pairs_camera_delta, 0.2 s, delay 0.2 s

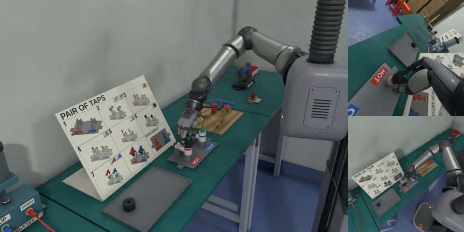R 51 90 1091, 2 89 46, -62 37 -69, 25, tips 15 13 105, 12 64 105, 6 38 59, -9 35 53. Base. Camera 639, -3 -90 -43

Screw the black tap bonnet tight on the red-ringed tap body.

position x=+0 y=+1 z=+0 grip=-12 thumb thumb_x=-18 thumb_y=+9 thumb_z=+0 index index_x=+18 index_y=-9 index_z=+0 middle middle_x=+0 middle_y=+0 middle_z=+0 ring ring_x=+0 ring_y=+0 ring_z=+0 | base forward=+0 left=+0 turn_left=+0.0
